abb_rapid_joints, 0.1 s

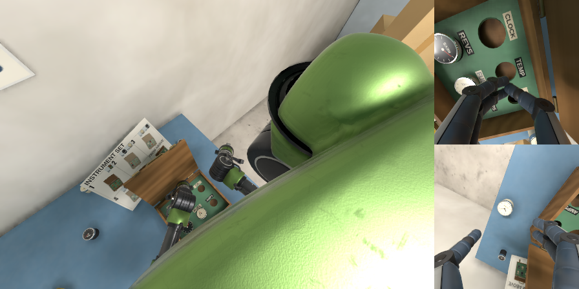R joints -8 -38 130 -51 -70 -102, 299 -299 214, 19 -17 -97, -47 85 -24, 86, tips 0 -52 145, 12 51 147, -12 51 147. L joints -57 -13 100 -25 -55 -139, 307 -56 110, 0 0 -100, 91 -41 0, 0, tips 0 5 144, 12 -4 146, -12 -3 146. Torso joints 816. Base. Head -43 62. Camera 77 -45 1003, 34 -32 -88, -69 -73 0
T_ROB_R: MoveAbsJ [-7.7,-37.9,130.0,-50.5,-70.2,-101.7], vmax, fine, tool0;
T_ROB_R: g_MoveTo 86.3;
T_ROB_R: Set_thumb [0.0,-52.1,145.0];
T_ROB_R: Set_index [11.5,51.3,146.8];
T_ROB_R: Set_middle [-11.5,51.4,146.7];
T_ROB_L: MoveAbsJ [-56.8,-12.5,100.4,-25.0,-55.3,-138.9], vmax, fine, tool0;
T_ROB_L: g_MoveTo 0.0;
T_ROB_L: Set_thumb [0.0,5.0,143.8];
T_ROB_L: Set_index [11.5,-4.4,145.9];
T_ROB_L: Set_middle [-11.5,-3.0,146.3];
Set_torso [815.9];
Set_base [0.0,0.0,0.0];
Set_head [-43.3,62.1];

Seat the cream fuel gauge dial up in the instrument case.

T_ROB_R: g_MoveTo 86.1;
T_ROB_R: Set_thumb [0.0,-52.8,144.8];
T_ROB_R: Set_index [11.5,51.5,147.0];
T_ROB_R: Set_middle [-11.5,51.8,146.9];
T_ROB_L: MoveAbsJ [-56.3,-12.2,99.2,-25.0,-54.3,-138.9], vmax, fine, tool0;
T_ROB_L: Set_thumb [0.0,4.9,143.7];
T_ROB_L: Set_index [11.5,-4.2,145.7];
T_ROB_L: Set_middle [-11.5,-2.7,145.8];
Set_base [0.1,-0.1,0.0];
